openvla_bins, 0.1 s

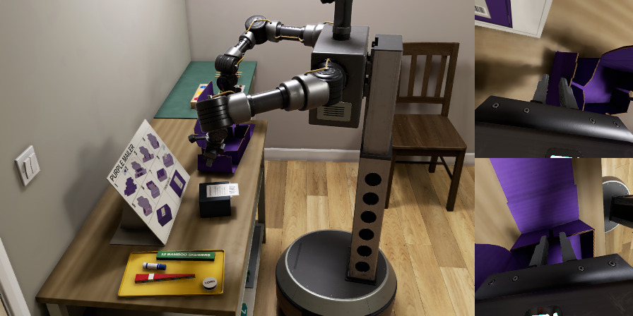R -17 -156 2130, 13 87 48, 96 0 -27, 23. L -109 12 1853, -17 58 79, 21 -77 61, 22. Base. Camera 1015, -5 -86 -50

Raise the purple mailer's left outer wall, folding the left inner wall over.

128 128 128 128 128 128 59 130 119 135 144 124 127 95 128 128 128
